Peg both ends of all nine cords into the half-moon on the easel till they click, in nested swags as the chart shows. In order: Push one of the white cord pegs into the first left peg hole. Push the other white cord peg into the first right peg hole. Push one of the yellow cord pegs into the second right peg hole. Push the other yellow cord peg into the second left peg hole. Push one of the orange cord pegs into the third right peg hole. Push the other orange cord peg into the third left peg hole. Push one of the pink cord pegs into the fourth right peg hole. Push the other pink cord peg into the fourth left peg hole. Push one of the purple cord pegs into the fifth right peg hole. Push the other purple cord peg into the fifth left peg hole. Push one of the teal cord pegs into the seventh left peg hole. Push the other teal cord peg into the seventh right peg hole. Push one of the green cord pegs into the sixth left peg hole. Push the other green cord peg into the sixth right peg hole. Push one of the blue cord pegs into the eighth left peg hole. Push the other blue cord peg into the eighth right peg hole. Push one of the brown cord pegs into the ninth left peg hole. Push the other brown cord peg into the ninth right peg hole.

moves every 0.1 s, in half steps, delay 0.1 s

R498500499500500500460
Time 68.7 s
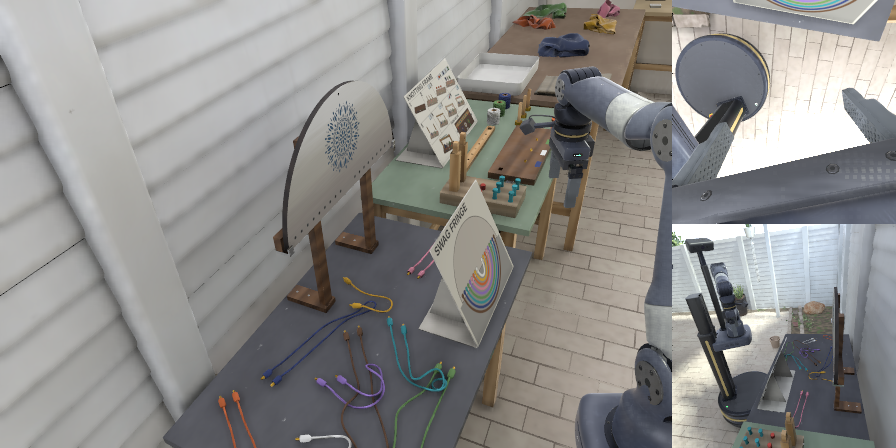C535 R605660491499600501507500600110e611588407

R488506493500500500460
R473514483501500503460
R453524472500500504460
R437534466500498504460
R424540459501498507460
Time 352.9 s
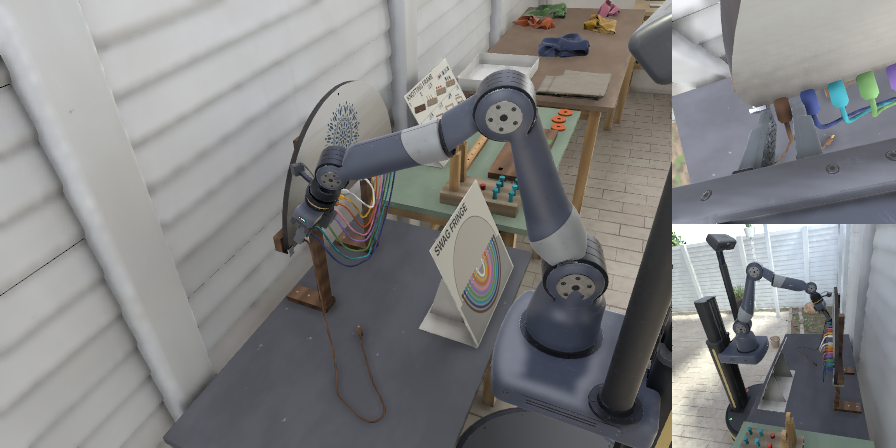C535 R460676490458587525552500586019e559591454

R556508473497520497500
R569544468497526497500
R569572471497530497500
R559584478499534498500
R547596488499536498500
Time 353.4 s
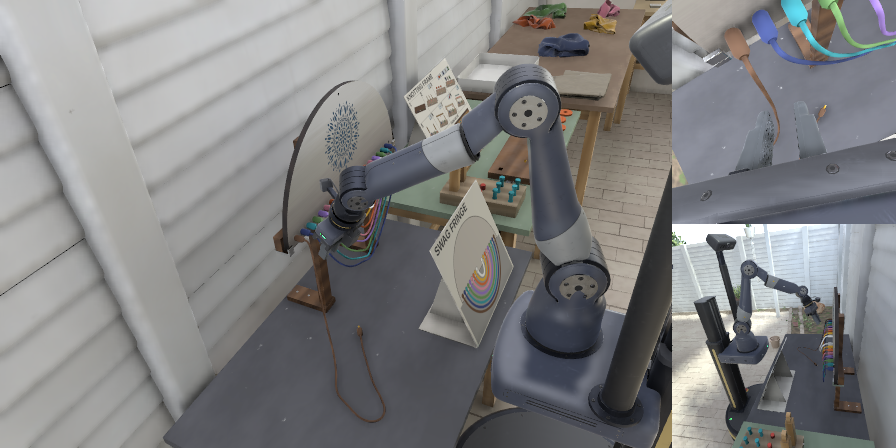C535 R475685483466588532570501572023e566588449

R537600496499536498500
R530604502499536498500
R522602505500536500500
R519604508503538500500
R518606509503536500500
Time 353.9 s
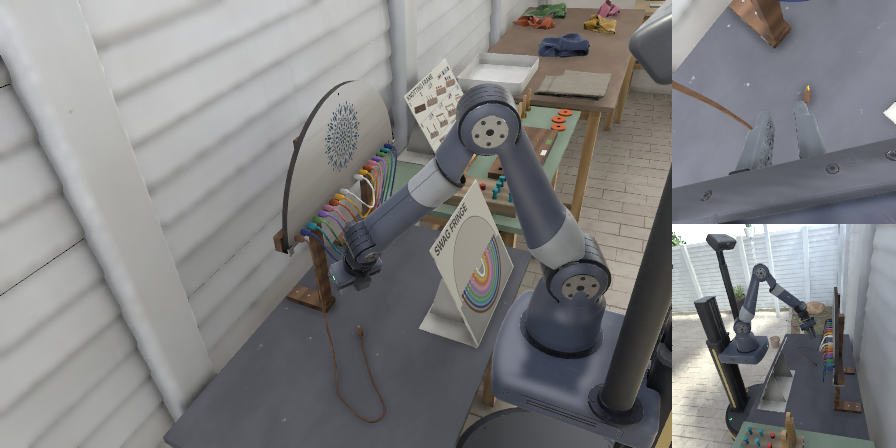C535 R484714482480589541590500544023e551595449

R516604510504534502500
R513600513503532503500
R508590514503528503500
R507574515503522503500
R504552512501514502500
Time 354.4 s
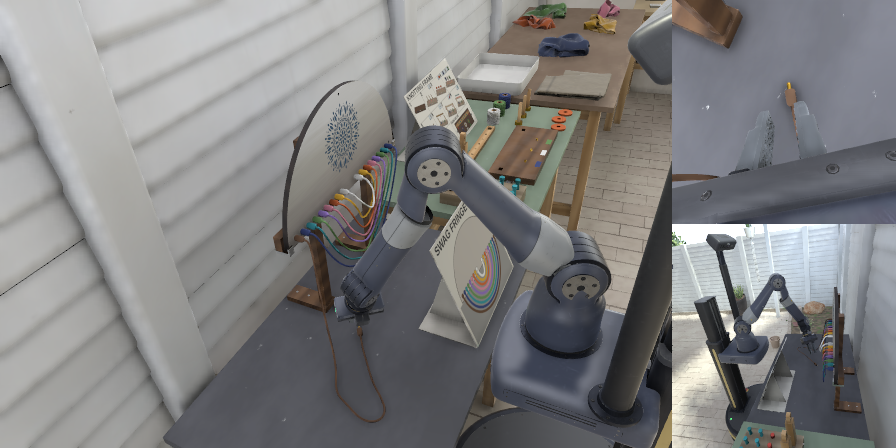C535 R487741485493587548599500516023e529612451

R502534509501510502500
R501516504
hold
hold
hold
hold
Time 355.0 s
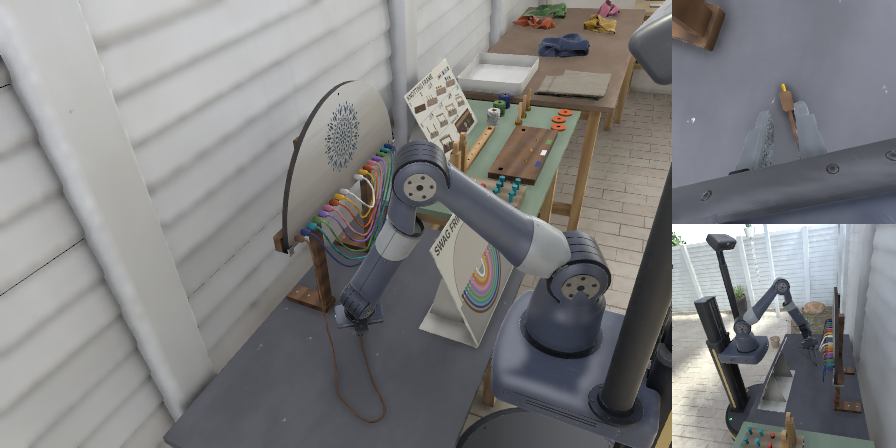C535 R487748487495587550600500510023e524619452

R502510506
R502524512
R503534516502502499500
R503538516
R500534513
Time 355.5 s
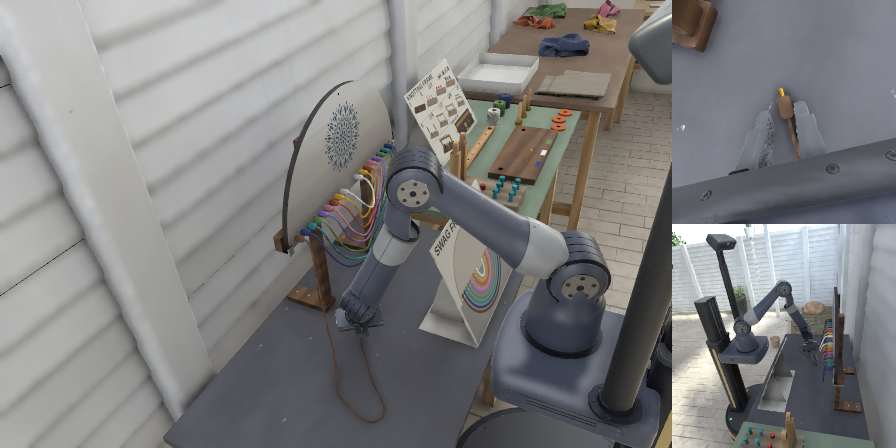C535 R487754489496586550600500509023e521623454

R500526510
R502514506
R503508503
hold
hold
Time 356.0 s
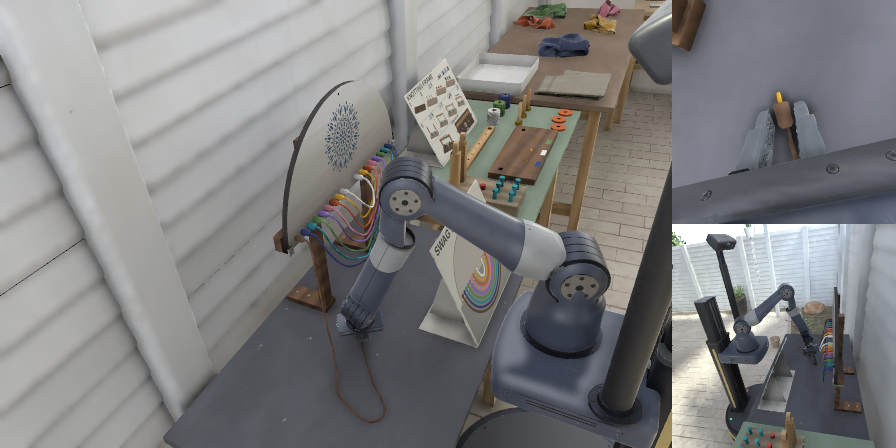C535 R487759491496586550600500509023e518629456

R502498499500500500477
hold
hold
hold
R501496502
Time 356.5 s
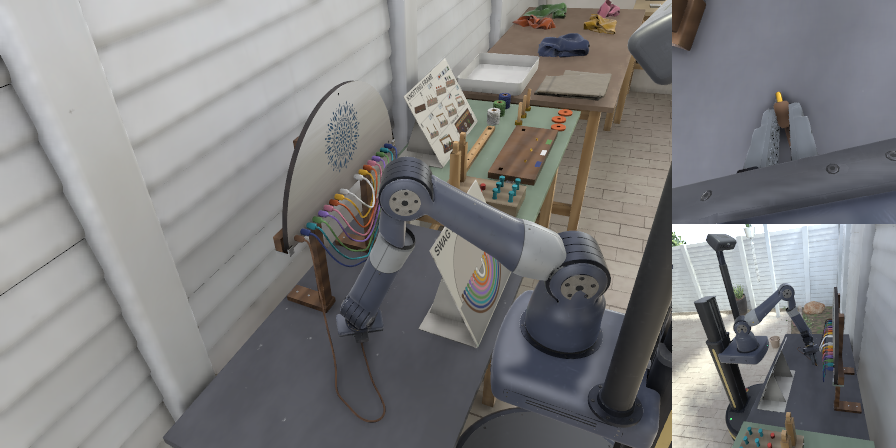C535 R487759491496586550600500509013e518629456

R501484502
R503466500
R503446500
R503432500
R503444500
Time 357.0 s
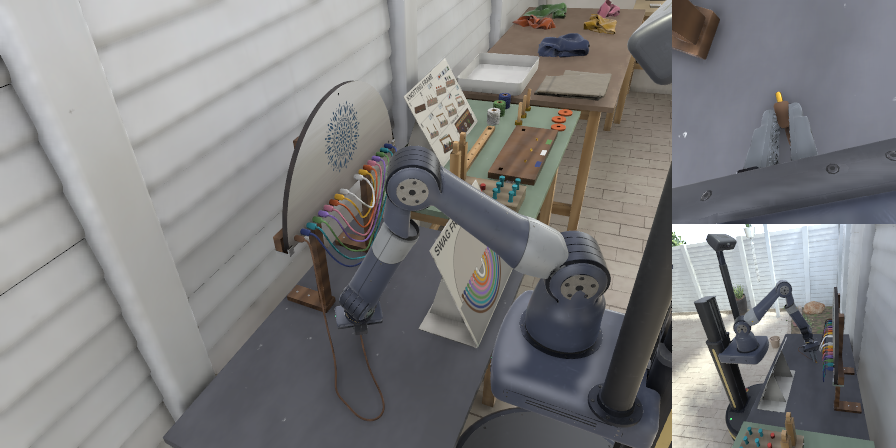C535 R487750491496586550600500509013e521623455

R501468502
R501486502
hold
hold
hold
R508488514497498500500
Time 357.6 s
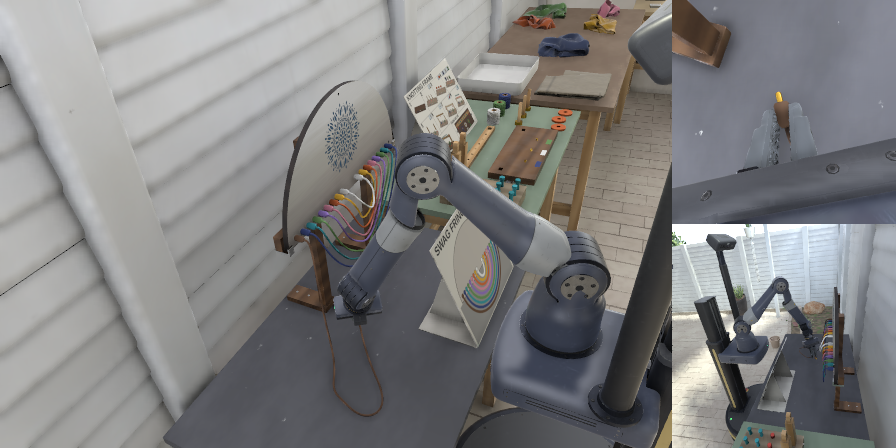C535 R487744491496586550600500509013e526617455

R517474530497494500500
R526462548494490499500
R532456559492486499500
R537448568490484498500
R538444572493482498500
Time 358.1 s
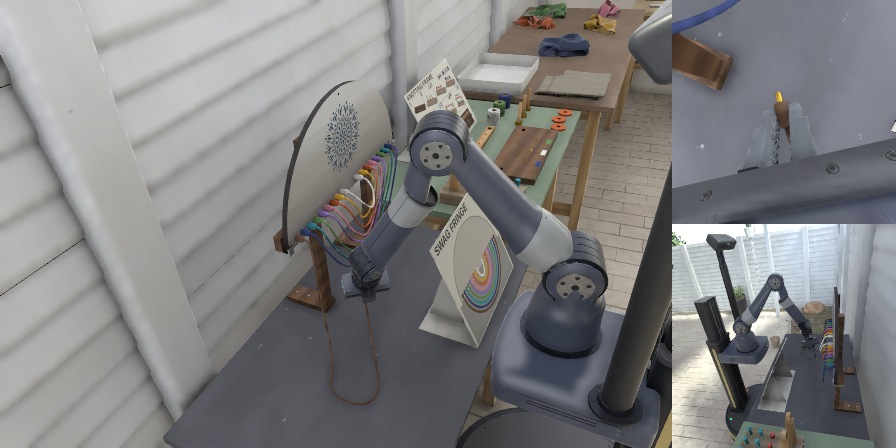C535 R493735502492589545598500518013e534610461

R539442574493482498500
R539442574492480496500
R539444574493478498500
R539446577495478497500
R539446577496478498500
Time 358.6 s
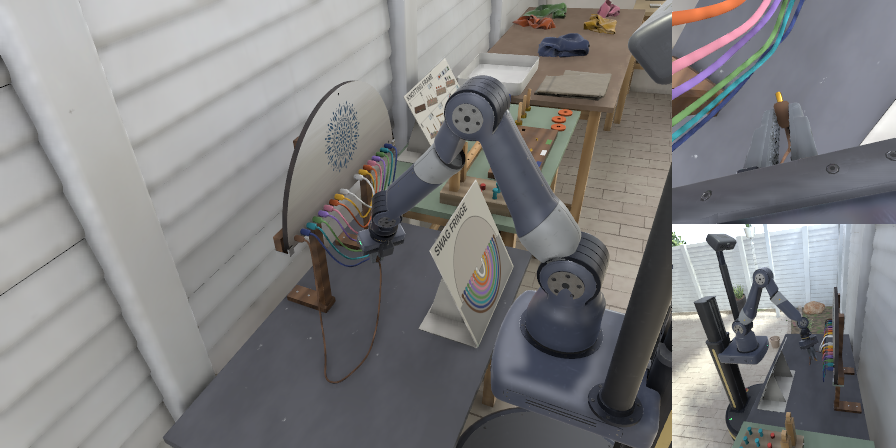C535 R504720523486592537593500536013e552599471

R537448578496478498500
R537448578499476498500
R537448581499476498500
R537448581500476500500
R535448579501476502500
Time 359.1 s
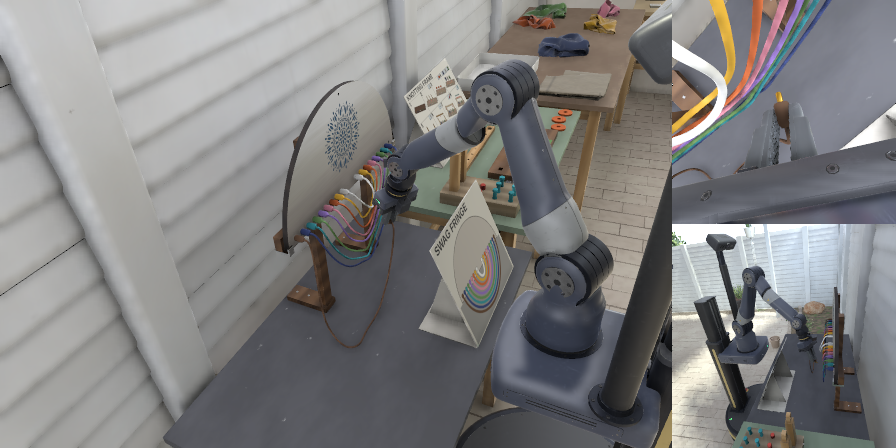C535 R514705545480593530584500555013e566595477

R535446579501478502500
R535448579504478502500
R537450581505478503500
R534450581504478505500
R534450581504478505500
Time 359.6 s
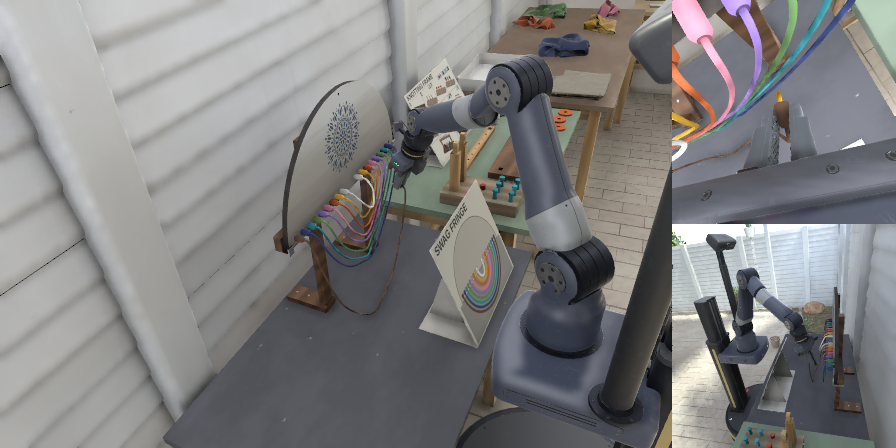C535 R524691567471592528570501571013e574596484

R535450582507480505500
R532450585506480508500
R525452585506482508500
R510464579505486506500
R495478568505488506500
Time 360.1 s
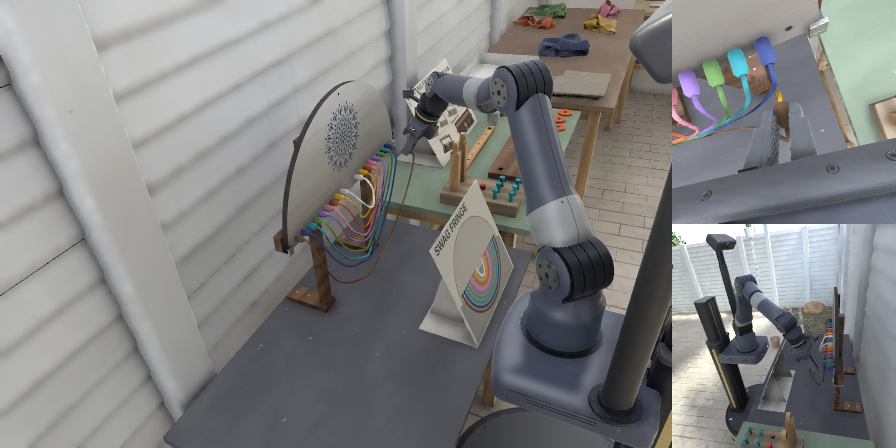C535 R532678590461588526556501583013e579602496

R485492545504490505500
R482502525
R483504511501498502500
R488502504
hold
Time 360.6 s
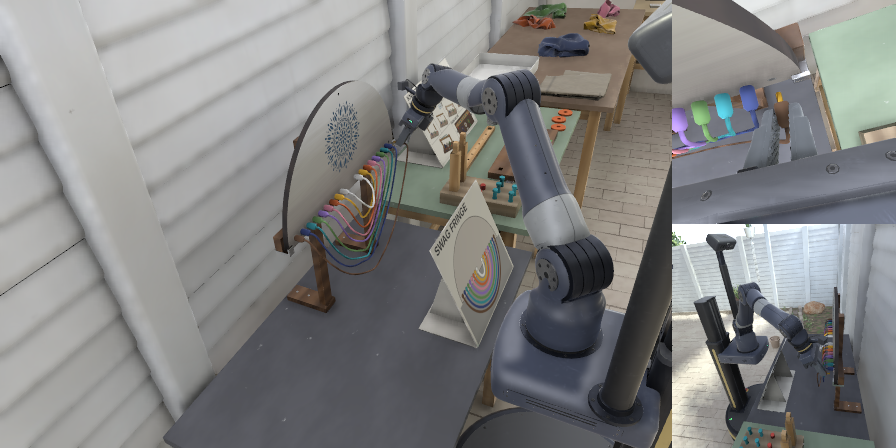C535 R529677599457587524550501587013e577610505

R499498498
hold
hold
hold
hold
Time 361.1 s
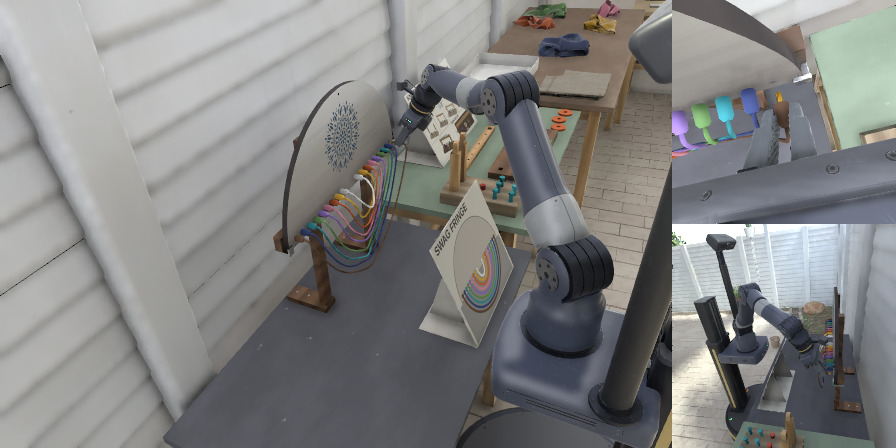C535 R528677600457587525550501586013e577610505

R500498497
R499498496
hold
hold
hold
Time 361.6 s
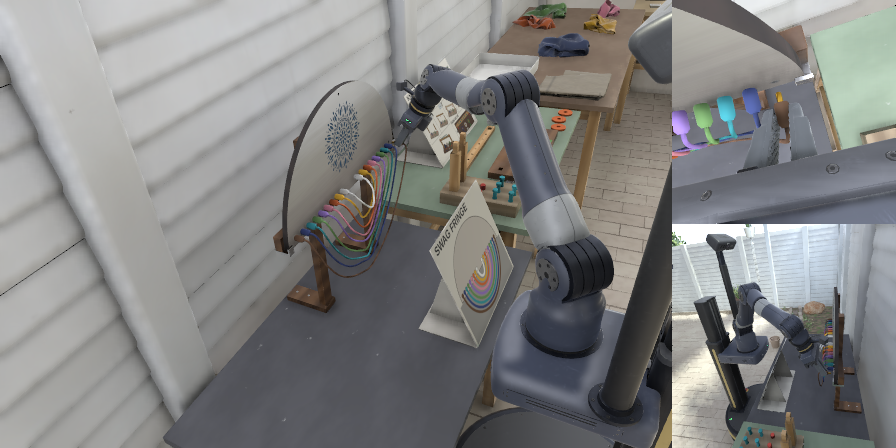C535 R528677599457587525550500586013e577610505

hold
hold
hold
R498498501
R494498502
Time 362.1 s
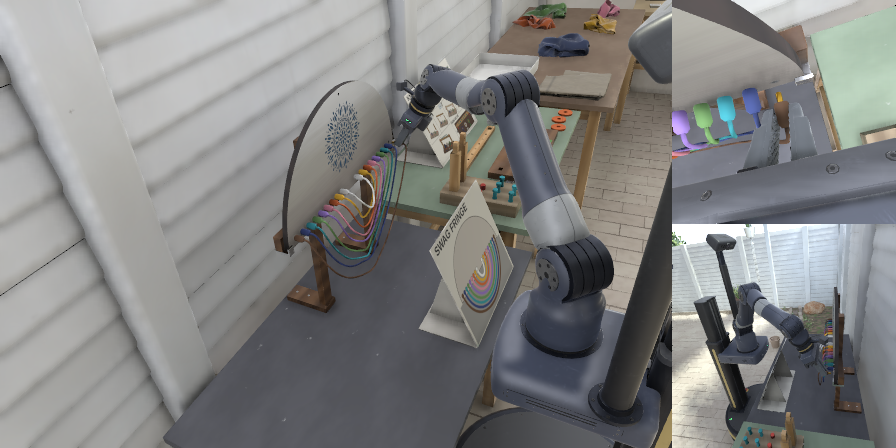C535 R528677599457587525550500586013e577610505

R493500503
R494500502
R494498502501498502500
R494498502
R496498501500500500500
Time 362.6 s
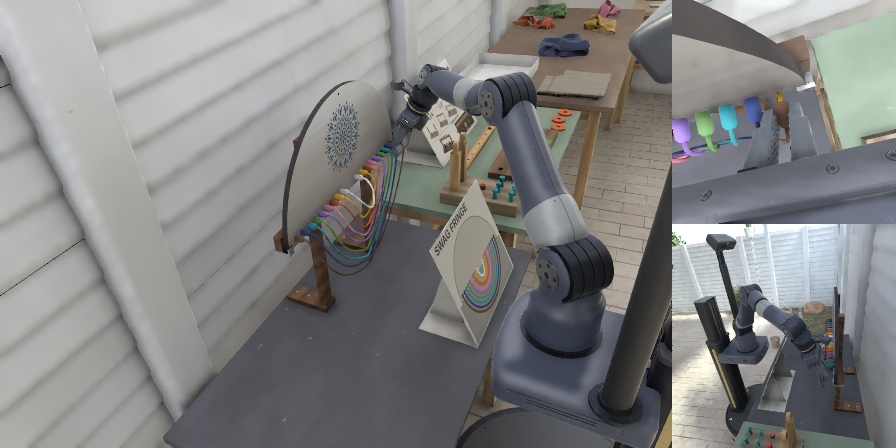C535 R526677601456586525550500587013e576611506

R496498501
R494498502
R493498503
R491498505
R489498506
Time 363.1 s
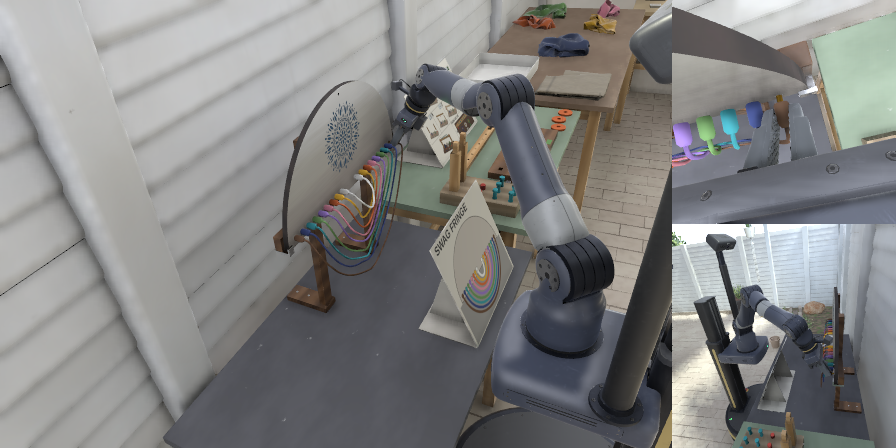C535 R525677601457587524550501587013e575613507

R488498507
R486498508
R485498510
R482498509
R482498509
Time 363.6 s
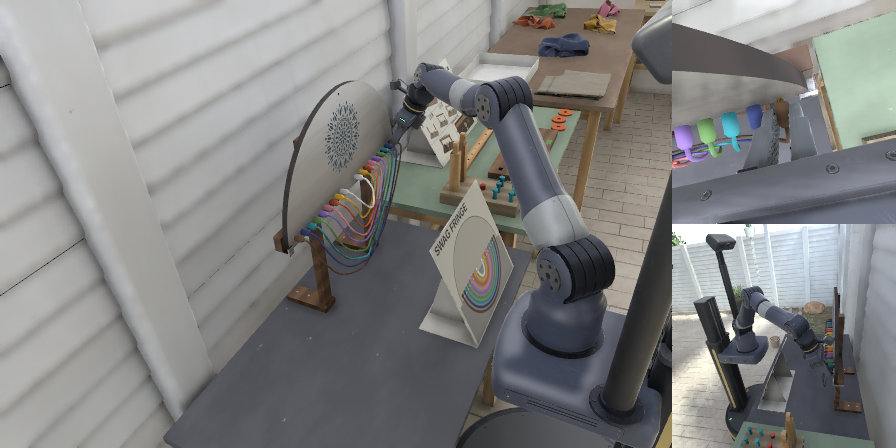C535 R524677601458588523549501587013e574614508

hold
R491498505
R497498503
R502498499
R503498497
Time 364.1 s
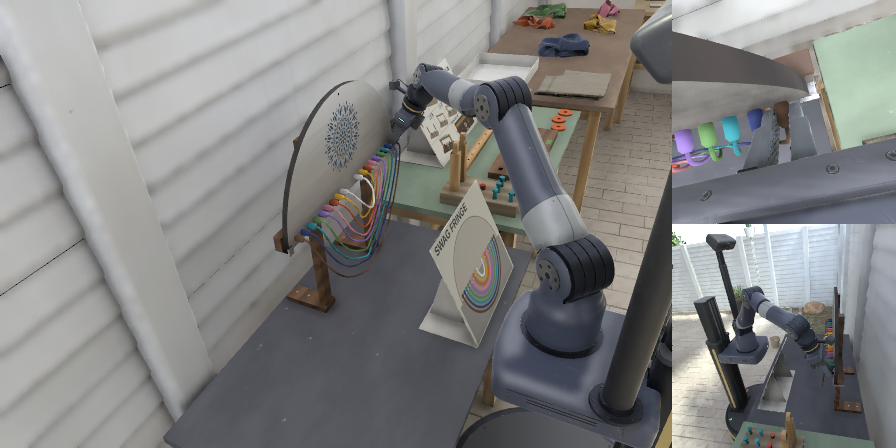C535 R523677602457587524550501587013e574614508

R503498497
hold
hold
hold
hold
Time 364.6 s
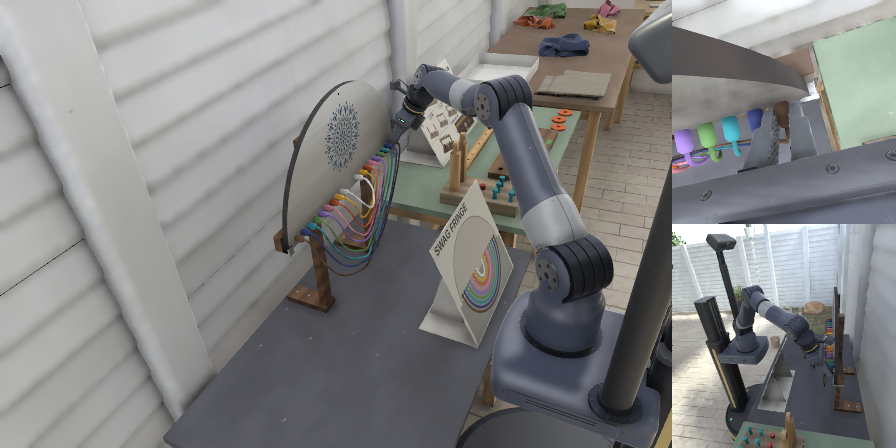C535 R523677602456587525550500587013e574613508

hold
R505498496
hold
hold
hold
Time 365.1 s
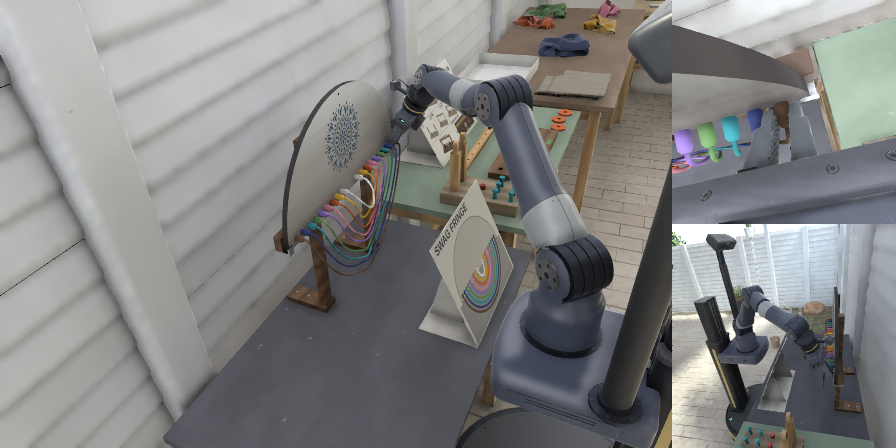C535 R523677602456586525550500587013e574613507

hold
hold
R503498497
R503498497499500498510
R503498497500500500506
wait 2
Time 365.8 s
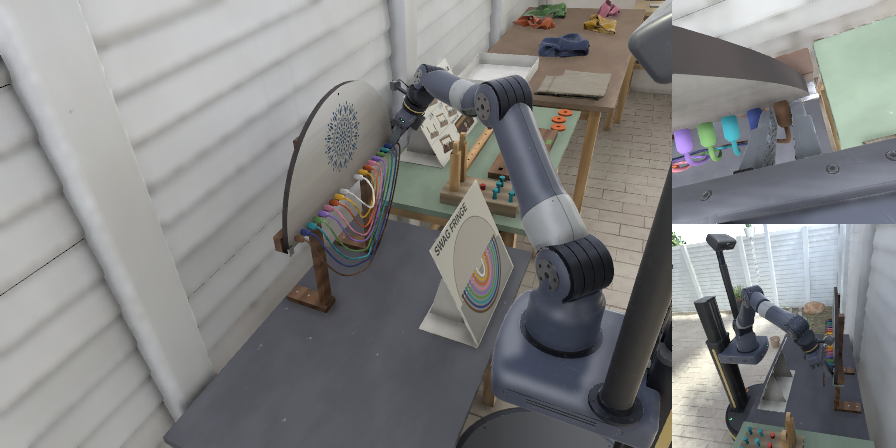C535 R524677602456586525550500587019e574613508

hold
R505492496
R508486494501500502500
R515476490503500503500
R523468487504500505540
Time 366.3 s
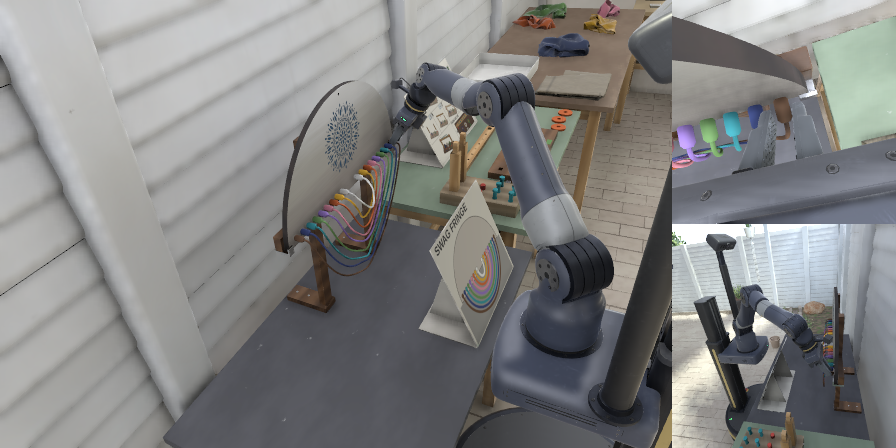C535 R525676601455586525550500587019e575612507

R538460477505500509540
R552454469506500511540
R567454462505500509540
R573460457501500504540
R576464454499500498540
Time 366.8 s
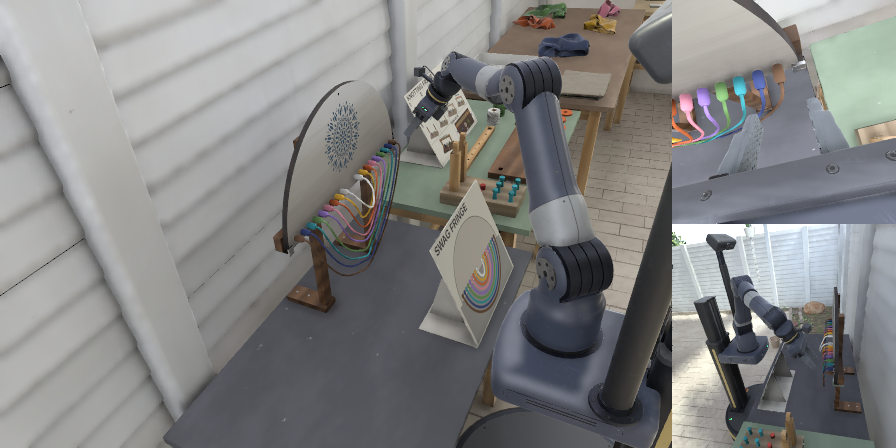C535 R538665594449581529550500587051e583601497

R576468454497500493540
R570472459494500489540
R559476468494500489537
R542482476495500491500
R527488483496500495500
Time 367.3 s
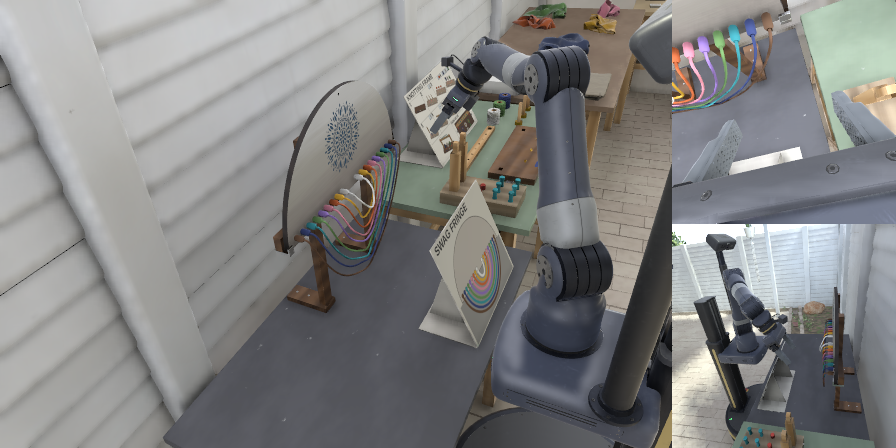C535 R556657583455585526550500587096e591593485

R515494490497500497500
hold
hold
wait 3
R498500501
hold
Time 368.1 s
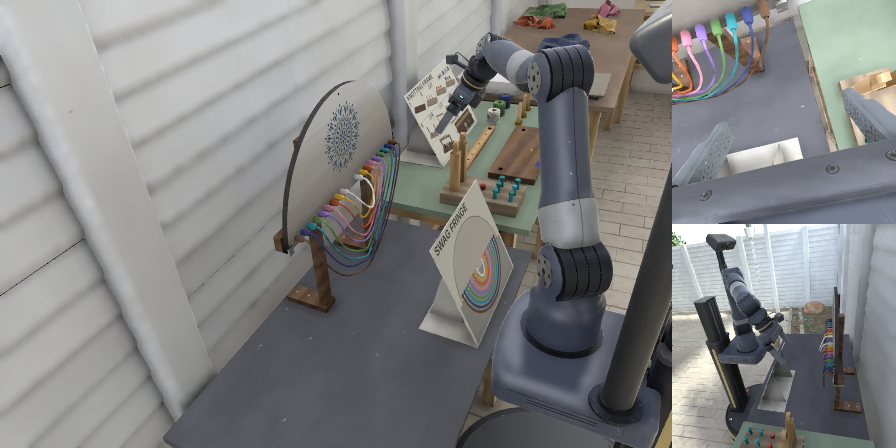C535 R559656581457587525550500587110e592592483

R499500498
hold
hold
hold
hold
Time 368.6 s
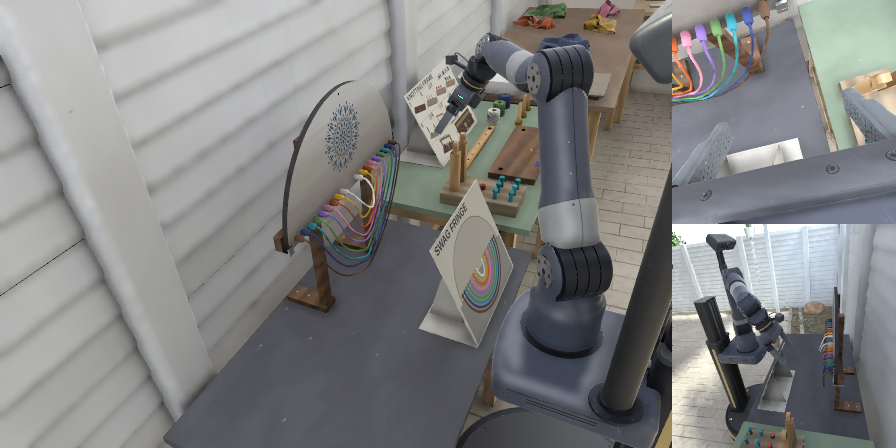C535 R559656582457587525550500587110e592592484

hold
hold
hold
hold
hold
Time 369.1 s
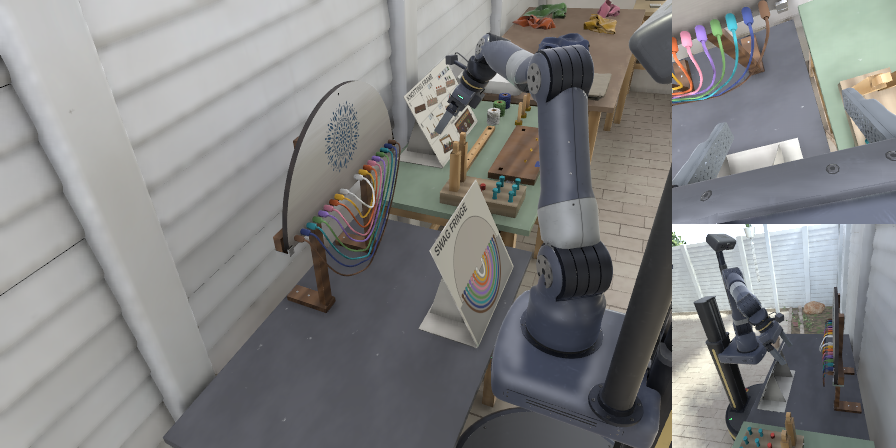C535 R559656581457587525550500587110e592592484

done
